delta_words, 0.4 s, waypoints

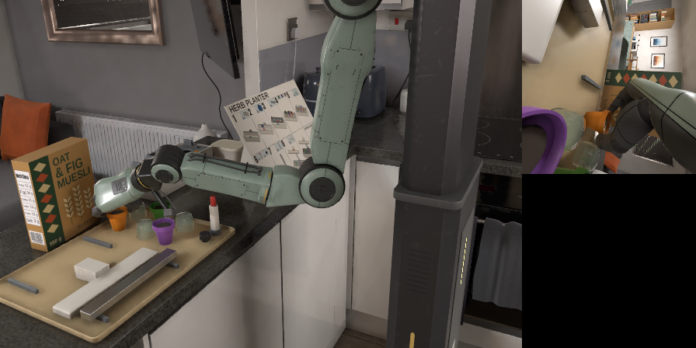R -393 543 1161, -27 64 72, -94 0 -34, 32, tips 20 20 148, 20 89 150, 8 52 89, -13 49 80. Base. Camera 603, -1 37 93, 100 4 0

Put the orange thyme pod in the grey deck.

R up 3 close 17t500512499i501489498m500500493r500500495 B500500500
